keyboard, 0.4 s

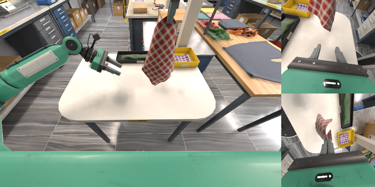R 107 129 447, 0 97 24, 0 -24 97, 2. L -113 343 424, 82 58 1, 1 1 -100, 50. Base. Head 0 52. Camera 489, 0 79 61, 100 0 0

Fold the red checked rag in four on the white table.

R> x2
